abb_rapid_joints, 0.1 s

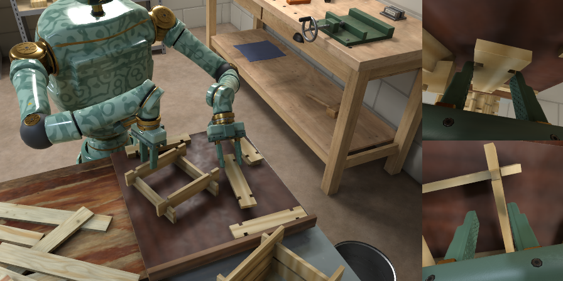R joints 92 25 -77 100 128 -136 32, 510 -109 98, 5 -13 -99, -100 -2 -5, 36. L joints 63 29 -52 99 62 -80 50, 644 100 60, 61 -33 -72, 45 89 -3, 45. Torso joints 229. Base. Camera 1289 -551 856, -59 52 -61, 66 75 0
T_ROB_R: MoveAbsJ [92.1,24.5,-76.7,100.0,127.6,-135.8,32.4], vmax, fine, tool0;
T_ROB_R: g_MoveTo 36.4;
T_ROB_L: MoveAbsJ [62.7,29.4,-52.0,99.3,61.7,-80.3,50.4], vmax, fine, tool0;
T_ROB_L: g_MoveTo 44.9;
Set_torso [228.9];
Set_base [0.0,0.0,0.0];

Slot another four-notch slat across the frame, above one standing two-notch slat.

T_ROB_R: MoveAbsJ [91.2,21.6,-71.1,100.5,119.0,-138.2,28.2], vmax, fine, tool0;
T_ROB_L: MoveAbsJ [68.3,30.8,-49.3,98.0,79.6,-86.4,51.0], vmax, fine, tool0;
T_ROB_L: g_MoveTo 34.9;
Set_base [0.0,-0.2,0.0];
